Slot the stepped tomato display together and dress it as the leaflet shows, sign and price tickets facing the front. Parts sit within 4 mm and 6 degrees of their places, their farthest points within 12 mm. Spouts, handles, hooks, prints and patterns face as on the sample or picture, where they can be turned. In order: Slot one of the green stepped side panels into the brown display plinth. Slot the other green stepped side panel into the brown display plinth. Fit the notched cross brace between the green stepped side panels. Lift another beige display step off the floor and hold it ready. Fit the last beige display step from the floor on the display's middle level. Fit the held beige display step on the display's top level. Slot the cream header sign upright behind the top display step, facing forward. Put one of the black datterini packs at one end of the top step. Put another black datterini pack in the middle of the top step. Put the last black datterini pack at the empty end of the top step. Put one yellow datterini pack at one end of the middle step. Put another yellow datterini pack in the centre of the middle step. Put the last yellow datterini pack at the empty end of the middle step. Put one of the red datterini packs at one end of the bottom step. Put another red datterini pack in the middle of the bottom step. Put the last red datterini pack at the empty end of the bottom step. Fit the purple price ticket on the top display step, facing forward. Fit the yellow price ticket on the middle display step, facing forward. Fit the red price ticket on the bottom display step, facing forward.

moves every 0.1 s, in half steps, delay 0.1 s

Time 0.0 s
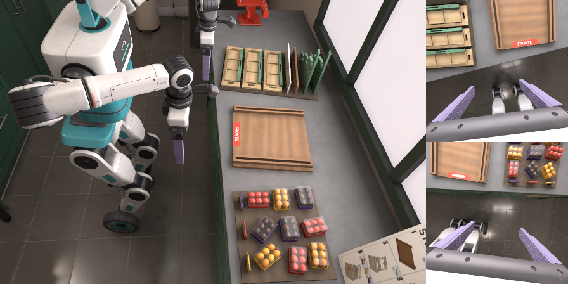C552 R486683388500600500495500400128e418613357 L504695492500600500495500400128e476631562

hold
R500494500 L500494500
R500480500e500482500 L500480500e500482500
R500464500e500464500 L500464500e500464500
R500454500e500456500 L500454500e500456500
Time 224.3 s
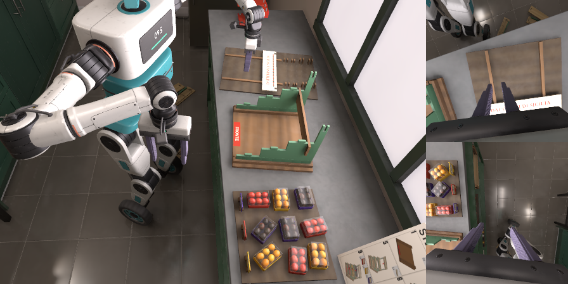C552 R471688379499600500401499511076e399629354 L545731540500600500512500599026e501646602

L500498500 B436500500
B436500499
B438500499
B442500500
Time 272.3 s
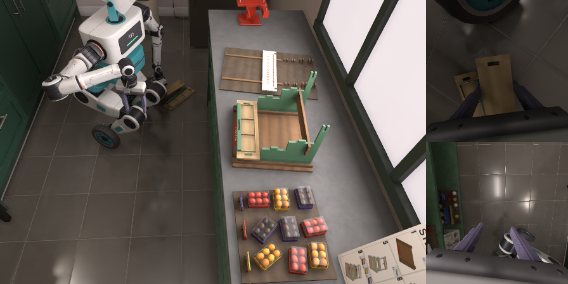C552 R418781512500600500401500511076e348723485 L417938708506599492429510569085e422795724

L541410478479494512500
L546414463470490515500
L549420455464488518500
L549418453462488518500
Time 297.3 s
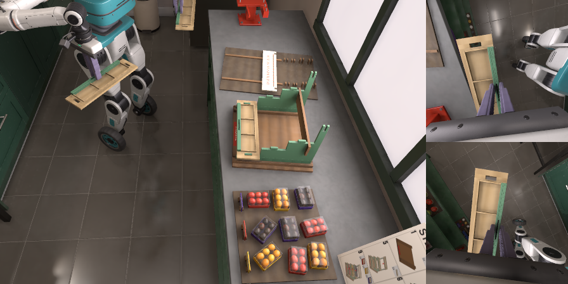C552 R389708488500600500420500560014e314651494 L467707612500599514400500504014e487648674

L500498498 B500500441
B500500434
B500500429
R500500500 B500500426
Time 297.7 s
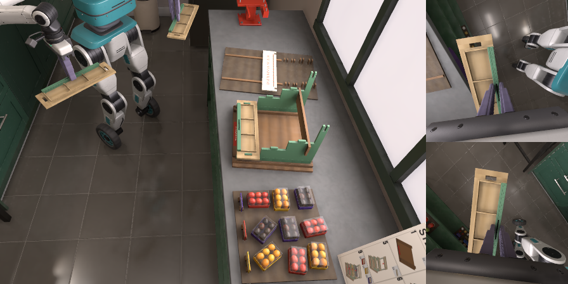C552 R361708487500600500433500575014e290651508 L463707592503599514403500524014e495648650

L498500500 B500500424
B500500425
B500500428
B500500433
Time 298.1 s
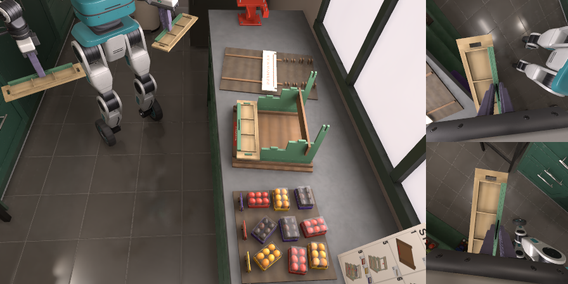C552 R331708492500600500452500588014e266651529 L454707571506599513411500546014e499648620

R500498500 B500500439
B500500447
B500500456
B500500467
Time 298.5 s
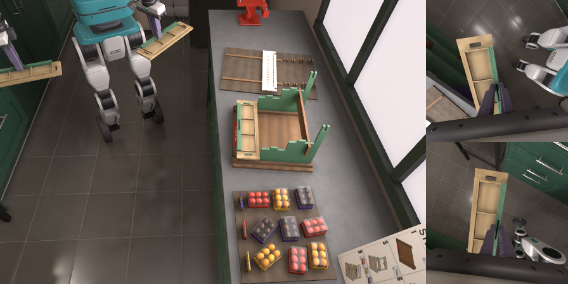C552 R310708501500600500468500595014e252651548 L445707558508599511420500560014e497648598

R502498499 L503498501 B500500479
B500500490
R504500499 B502500498
R503500500 L501500502 B507500501
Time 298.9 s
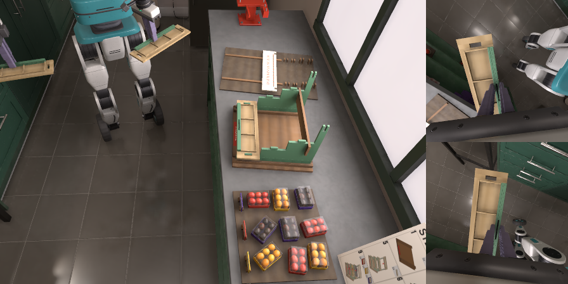C552 R305708503500600500472500596014e249651552 L442707555509599511423500563014e496648593

B514500501
B521500500
B526500499
B532500499
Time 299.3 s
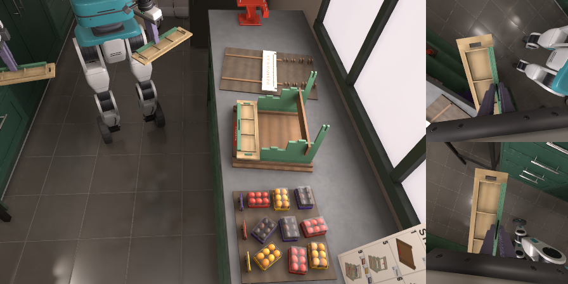C552 R309708495500600500472500596014e253651545 L446707547509599511423500563014e499648586

B537500500
B542500500
B547500500
B552500500
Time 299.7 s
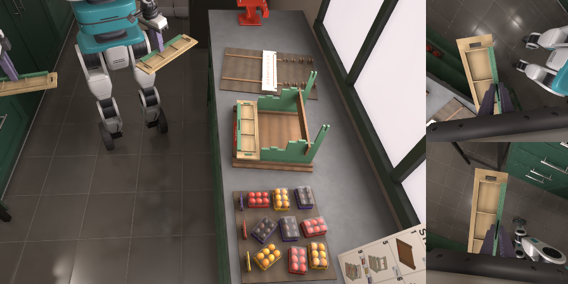C552 R317708479500600500472500596014e261651528 L454707531509599511423500563014e507648569

B556500500
B559500499
B562500499
B565500500
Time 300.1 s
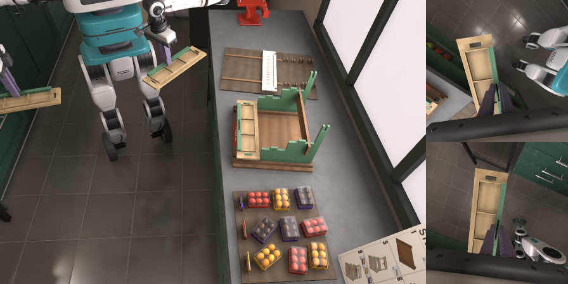C552 R327708455500600500472500596014e271651504 L464707506509599511423500563014e518648545

B568500500
B570500500
B571500499
B571500499
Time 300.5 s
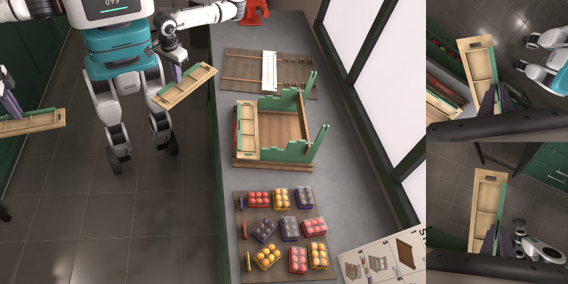C552 R340708426500600500472500596014e284651476 L477707478509599511423500564014e531648516

B571500500
B571500500
B571500500
B569500500
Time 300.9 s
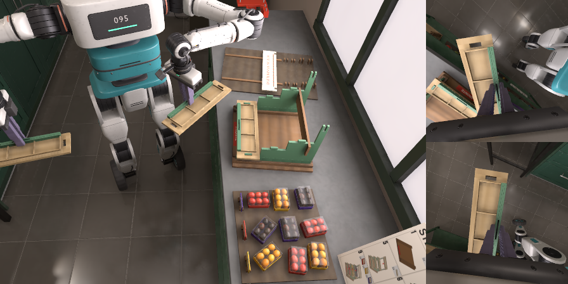C552 R353708397500600500472500596014e297651447 L490707449509599511423500564014e544648487

B567500500
B564500499
B562500499
B558500500
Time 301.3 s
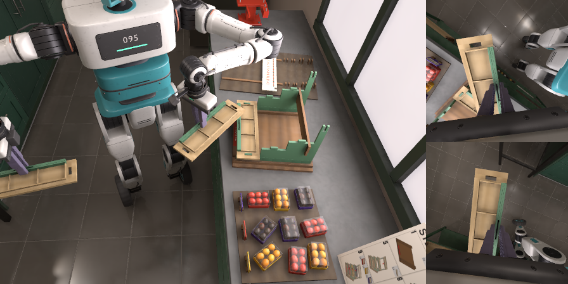C552 R365708371500600500472500596014e309651421 L502707422509599511423500564014e556648460

B554500500
B550500500
B546500500
B541500500
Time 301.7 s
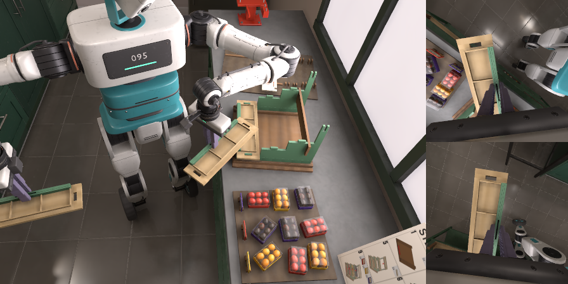C552 R374709350500600500472500596014e319651400 L512707402509599511423500564014e565648440

B536500499
B530500499
B524500500
B518500500
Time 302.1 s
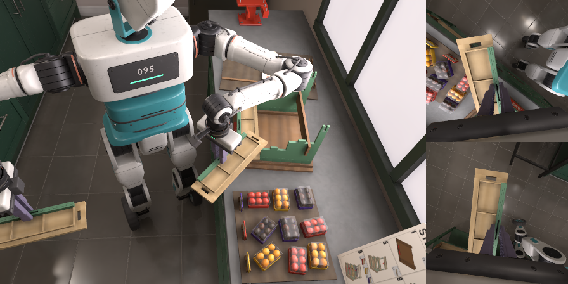C552 R380709338500600500472500596014e324651387 L517707389509599511423500564014e571648427

B512500500
B506500500
B501500502
B499500508
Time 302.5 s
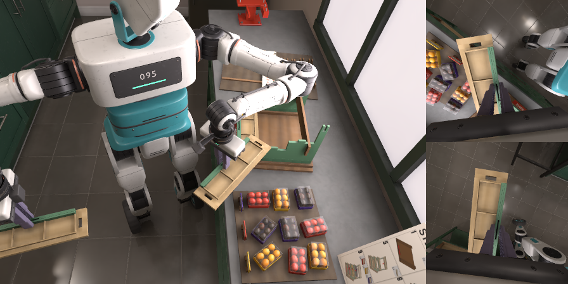C552 R382709335500600500472500596014e326651384 L519707386509599511423500564014e572648424

B500500516
B501500524
B501500532
R502498499 B500500539
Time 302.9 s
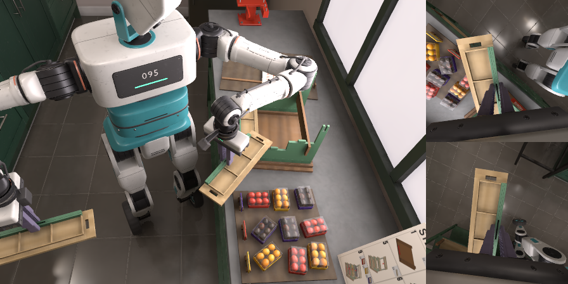C552 R390709330500600500465500594014e331651376 L523707391508599511419500558014e574648433

L501498502 B500500546
B500500552
B500500558
B500500564
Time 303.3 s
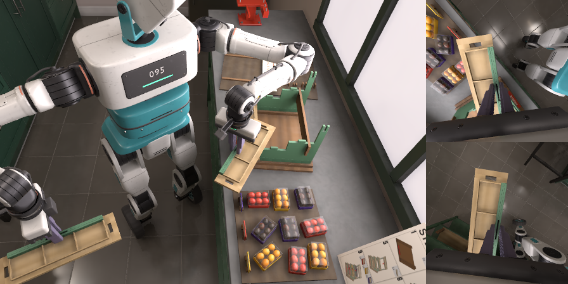C552 R410708323500600500451500587014e345650358 L532707404506599512410500544014e575648454

R502498499 B500500568
L501500502 B500500572
B500500575
B500500578
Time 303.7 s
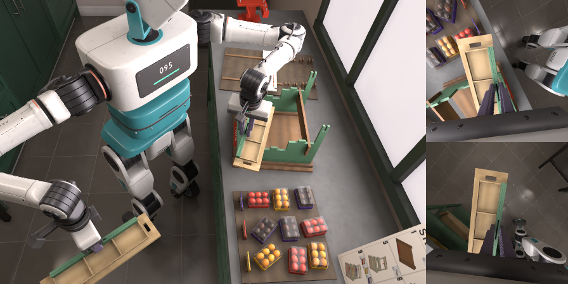C552 R440708318500600500433500574014e368650338 L540707425503599513403500523014e572648482

B500500580
B500500581
B500500581
B500500580
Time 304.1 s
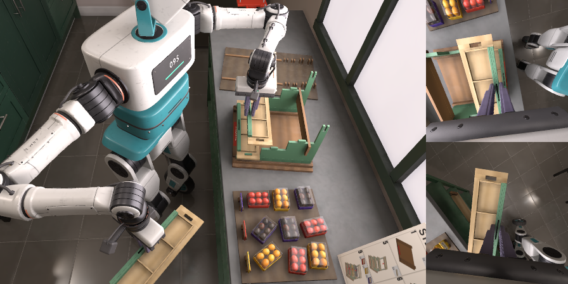C552 R473708320500600500416500555014e399650322 L544707449500599514400500499014e560648513

B500500579
B500500577
L500498500 B500500574
B500500570
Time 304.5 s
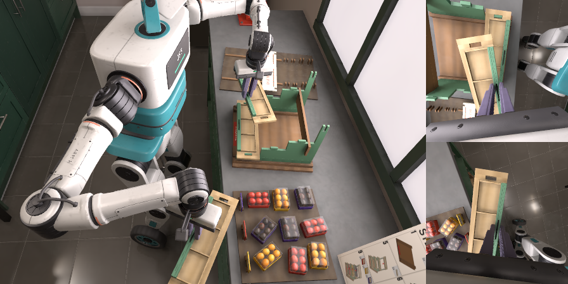C552 R504708331500600500406500533014e431650314 L542707472496599513403500475014e543648538

B500500566
B500500561
B500500555
B500500549
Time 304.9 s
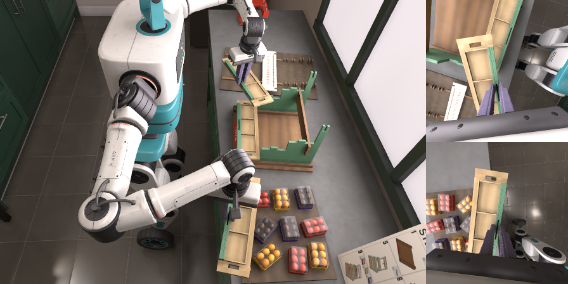C552 R526708344500600500401500515014e458650314 L537707490494599512410500457014e524648555

R498500499 B500500543
B500500536
B500500528
L501498498 B500500520
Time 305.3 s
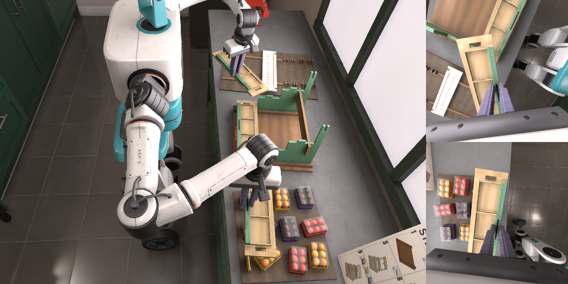C552 R538708354500600500400500503014e473650316 L532707500493599512415500447014e512648563

R498498499 B500500512
B500500505
hold
hold
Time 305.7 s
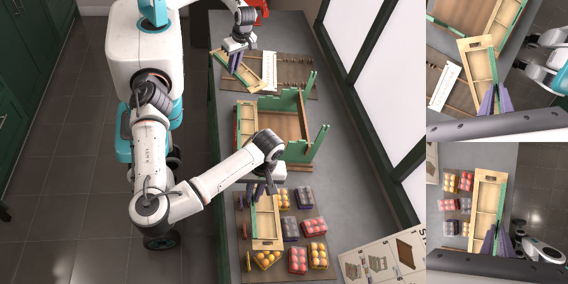C552 R540708356500600500400500501014e476651317 L531707502492599512417500445014e510648564

E492500
E468501
E435502
E405504
E389505
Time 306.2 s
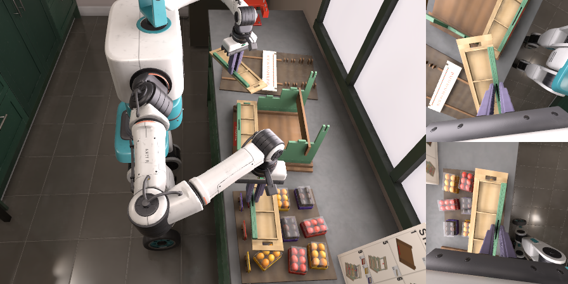C552 R540708356500600500400500501014e476651317 L531707502492599512417500445014e510648564

E392505
E413504
E447502
hold
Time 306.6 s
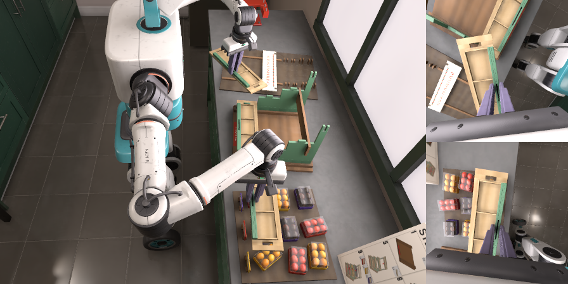C552 R540708356500600500400500501014e476651317 L531707502492599512417500445014e510648564

hold
hold
hold
hold
hold
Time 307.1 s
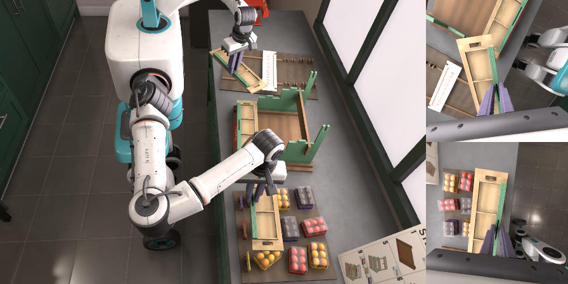C552 R540708356500600500400500501014e476651317 L531707502492599512417500445014e510648564

L504498490
Re500500500 L510496476e518484480
L519494454e530470462
L529494436500504500500e541478442
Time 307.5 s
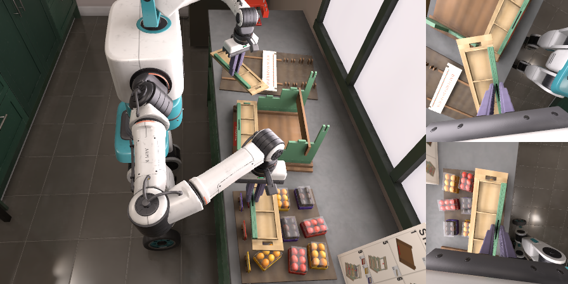C552 R540708356500600500400500501014e476651317 L533707496492599512417500445014e514645559

L535494420500514500500e547490425
L541496410500526498500
L543500405500542498500
L543504405498552498500
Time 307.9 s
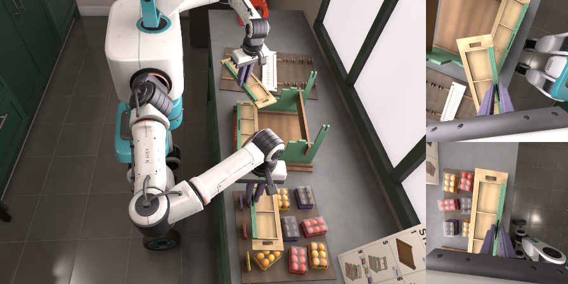C552 R540708356500600500400500501014e476651317 L542706477494599514407500463014e524643540

L543508405498556498500
L543512405498552498500
L543516407498540498500
L539518414498528498500e507502408
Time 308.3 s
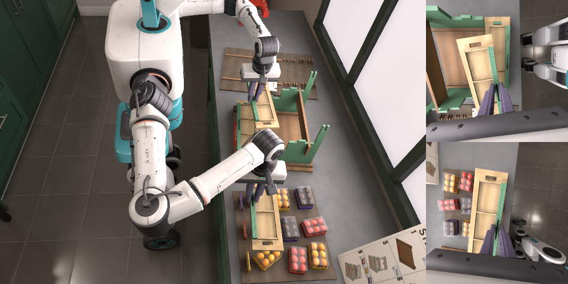C552 R540708356500600500400500501014e476651317 L551709456499599514400499499014e529645519

L531518430500514498500e499502426
Re500500500 L523516448e497506442
L516512470e498508466
L508508486e498500486
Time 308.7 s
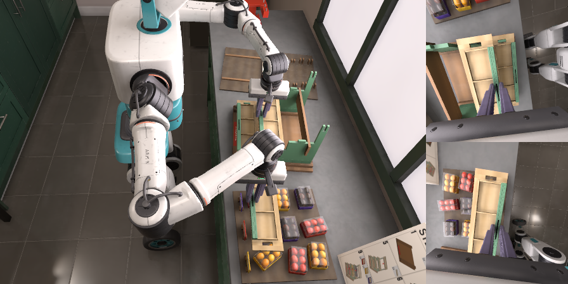C552 R540708356500600500400500501014e476650317 L556712444500599514400499505014e528646505

Le500504496
hold
L500500500
hold
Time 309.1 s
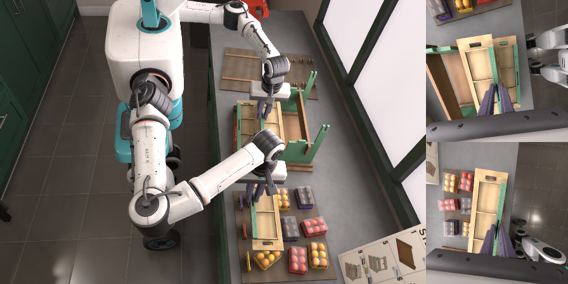C552 R540708356500600500400500501014e476651317 L557713444501599514400500505014e528646504

hold
L500498500
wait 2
L504502500
L510508500
L510514500
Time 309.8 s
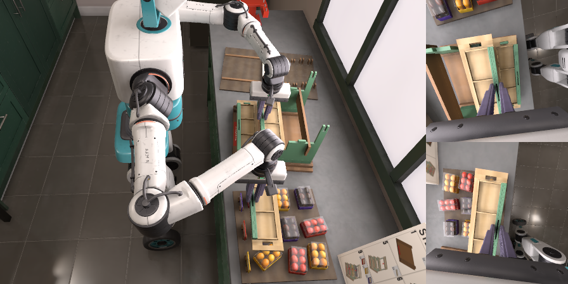C552 R540708356500600500400500501014e476651317 L557714444501599514400500505014e528647504

L508516500
L504518500
L500518500
L498514500
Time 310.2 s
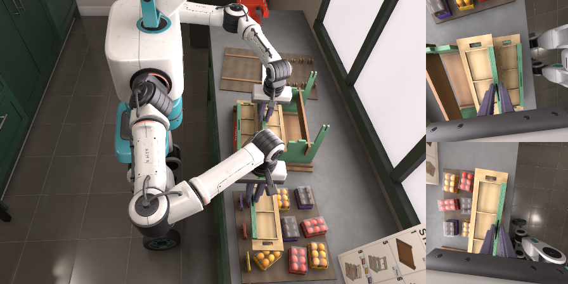C552 R540708356500600500400500501014e476651317 L559718444501599514400500505014e528649503

L500510500498500500500
L500506500
hold
hold
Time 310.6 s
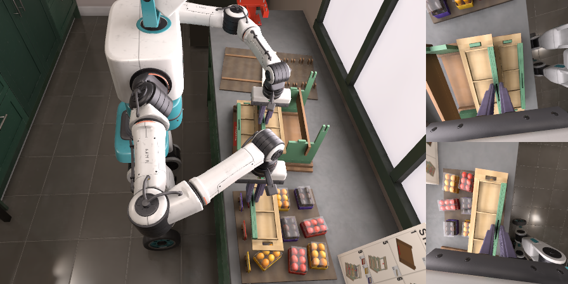C552 R540708356500600500400500501014e476651317 L559719444501599513400500505014e528650504

L500502500500500500514
hold
hold
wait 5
L500490502
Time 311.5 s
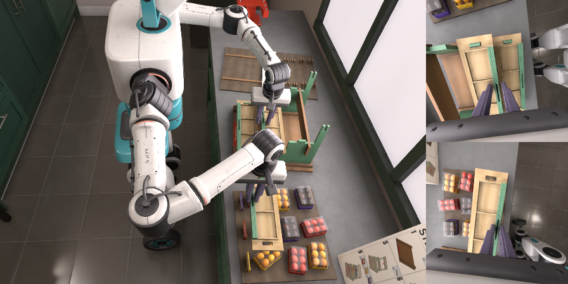C552 R540708356500600500400500501014e476651317 L559720444501599513400500505028e528650504

L498480506
L494472522e504480528
L490468540498500500500e505478546
R500498504 L489472564498502500500e503486572
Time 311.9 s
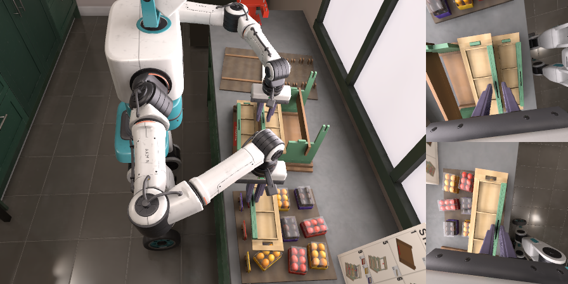C552 R540708355500600500400500501014e476650317 L558715447501599513400500505028e529646510

R502496508 L487482582496502502500e497490592
R510492524 L489492596496502502500
R519488544 L491498602496502502540
R529480566 L499502602496502502540
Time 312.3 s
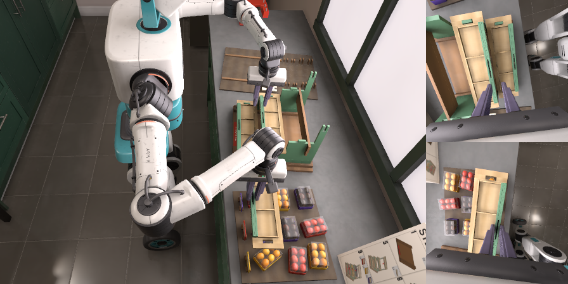C552 R541707359500600500400500501014e481648317 L556711466501599510400501507028e526646532

R535478584500502500500 L505506602498500502540
R541478592 L511512600498500500540
R543478595e589438545 L517522598496502500540
R541478598 L521530596496502502540
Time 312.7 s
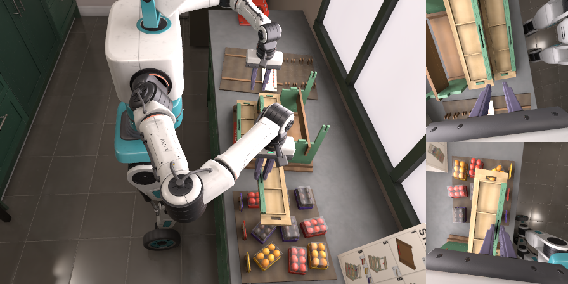C552 R549703378499600499400499502014e501635325 L557713488501600507400501508055e519648552

R541480598502502498500 L525532594498502502524
R543484597 L531536592498502500500e467512546
R543488597 L535536590e470508538
R543492599 L539536588498500500500e476512528
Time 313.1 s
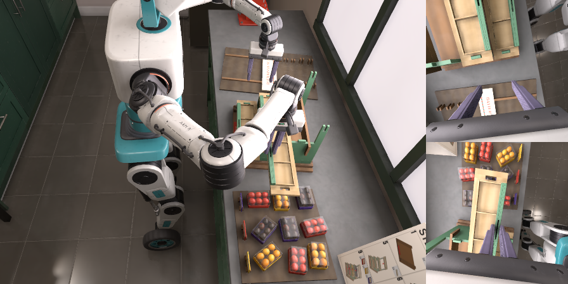C552 R559699400499600500400499503014e519626340 L563721509500600504400500510090e511651562

R543494599500502498500 L543536585496502500500e482516520
R543496597 L547534585e488514512
R541498598 L547534583498500498500e496512504
R541500598 L545530571498500498500
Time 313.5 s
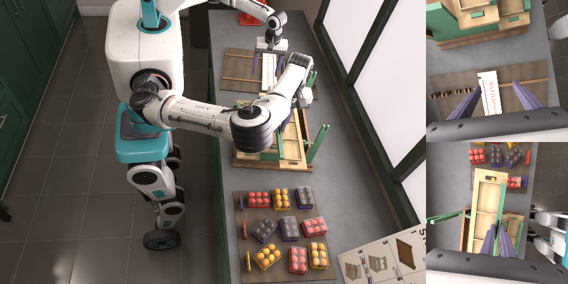C552 R568698422499600499400499504014e532622361 L573729528500600502401500510090e509654565

R541502596502502498500 L539524558498502498500
R537506582 L526516538
R531508566 L516508522
R520508542500500498500 L508502510
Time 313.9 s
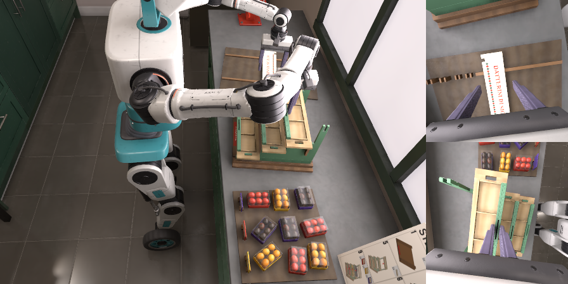C552 R577699442499600500400499505014e539624379 L580734540500600500401500511090e510656564

R510506522
R504502508
hold
hold
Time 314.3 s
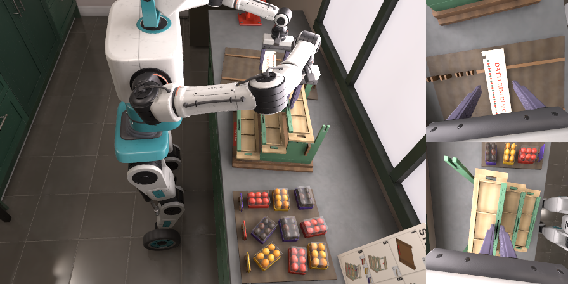C552 R579701446500600500400500505014e540625382 L581734540501600500401501511090e510656564

hold
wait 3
R506504500
R510510500
R510514500
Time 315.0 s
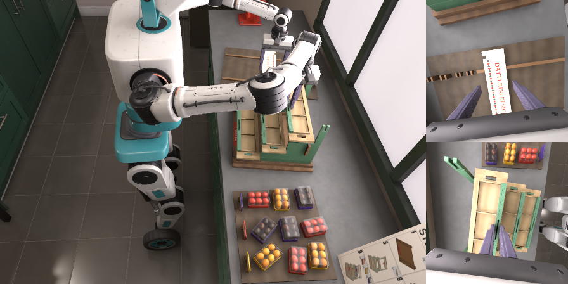C552 R580701446500600500400500505014e540626383 L581734540501600500401501511090e510656564

R508516500
R504518500
R500518500
R500516500
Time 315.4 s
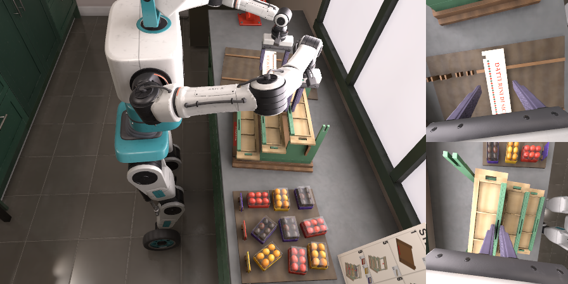C552 R581705446500600500400500505014e541628383 L581734540501600500401501511090e510656564

R500510500
R500504500
hold
hold
R500504500500500500514
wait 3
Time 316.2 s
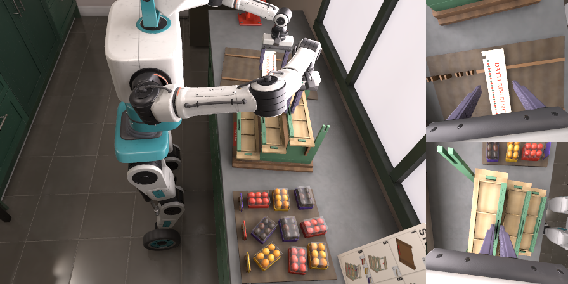C552 R581707446500600500400500505014e541628383 L581734540501600500401501511090e510656564

hold
hold
hold
hold
hold
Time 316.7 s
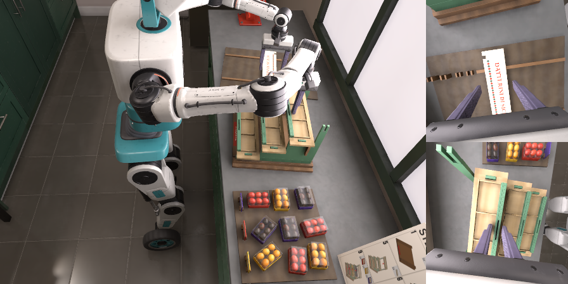C552 R581707446500600500400500505028e541629383 L581734540501600500401501511090e510656564

L500506500
L500512500
L498520500
L498526502
L500528502500502502500
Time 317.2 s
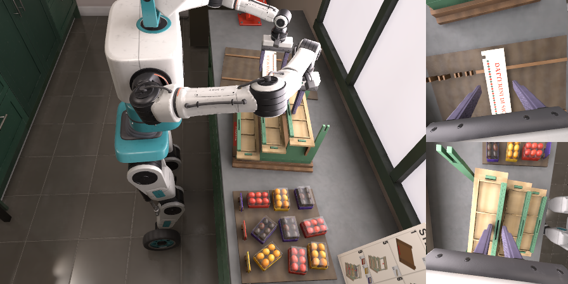C552 R581707446500600500400500505028e541629383 L581737540501600500401501511090e510658563

L500526500
L500524498
L500522500
L500516500
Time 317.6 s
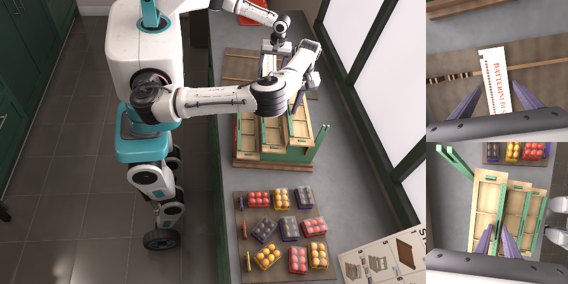C552 R581707446500600500400500505028e541629383 L581743540500600500401500512090e510661562

L500510500
L500506500
L500502500
hold
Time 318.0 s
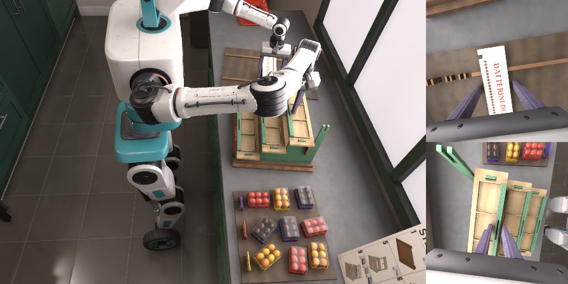C552 R581707446500600500400500505028e541629383 L581745541500600500401500512090e510662562

L500500500500500500460
L500500500500500500460
L500500500500500500460
hold
L500500500500500500460
L500500500500500500490
